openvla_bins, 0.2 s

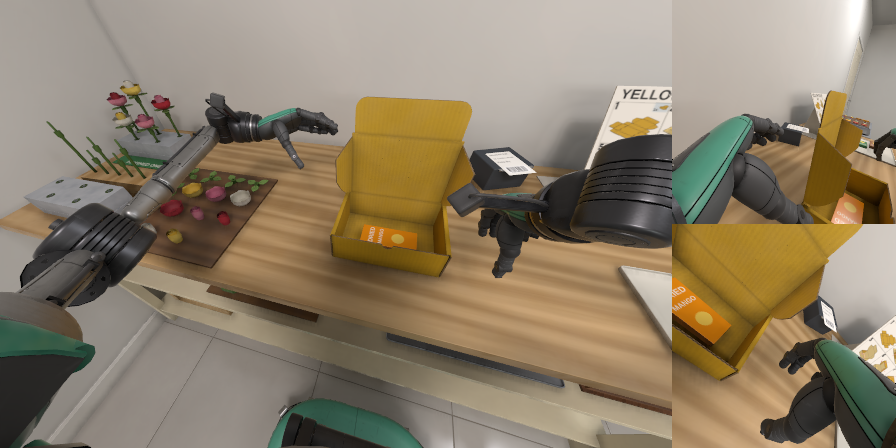R 261 41 371, 17 71 69, 26 -70 66, 68, tips 15 5 124, 24 88 125, 6 88 125, -10 40 66, -21 39 60. L -45 -182 516, 76 64 3, -64 76 -10, 96, tips 15 12 123, 21 -106 124, 4 -106 126, -13 -107 122, -28 -103 103. Base. Camera 1274, -4 -69 -72

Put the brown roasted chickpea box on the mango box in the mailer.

164 135 121 128 128 128 181 128 128 128 128 128 128 128 128 128 128 128 128 128 128 128 128 128 128 128 128 128 255 128 128 128 128 128 128 128 128 128 128 128 128 128 128 128 128 128 128
